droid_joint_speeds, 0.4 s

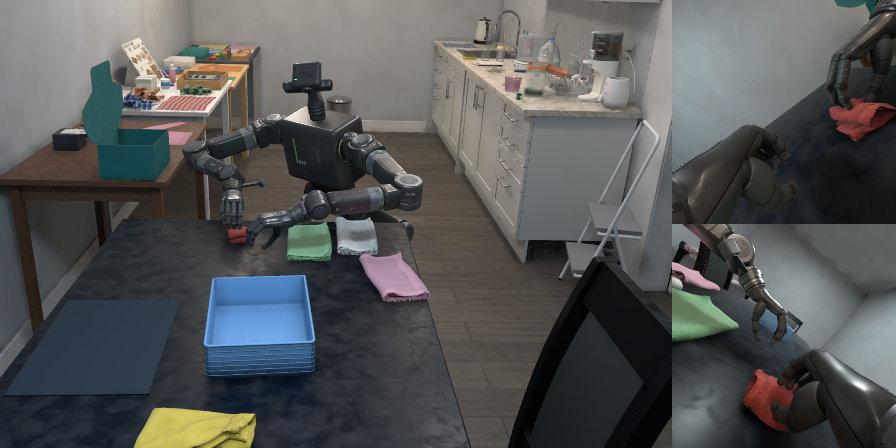R joints 87 31 -86 111 22 -37 58, 550 72 795, 34 39 -85, 57 64 52, 24, tips 16 29 124, 21 67 125, 4 69 125, -13 64 122, -28 66 109. L joints 82 66 -73 100 101 -26 -22, 613 238 807, 34 -30 -89, -66 60 -45, 30, tips 15 -24 124, 21 -69 125, 4 -69 125, -12 -69 122, -28 -71 109. Torso joints 133. Base. Camera 1905 1647 1632, -71 -60 -37, -65 76 2

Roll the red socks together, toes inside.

[0.00, -0.02, 0.00, -0.03, 0.00, 0.01, -0.01, 0.74, 0.000, -0.004, 0.002, 0.000, 0.000, 0.000, 0.000, 0.000, 0.000, 0.000, -0.002, 0.000, 0.000, -0.002, 0.000, 0.00, 0.00, 0.00, 0.00, 0.00, 0.00, 0.00, 0.69, 0.000, 0.000, 0.000, 0.000, 0.000, 0.000, 0.000, 0.000, 0.000, 0.000, 0.000, 0.000, 0.000, 0.000, 0.000, 0.000, 0.000, 0.000, 0.000]
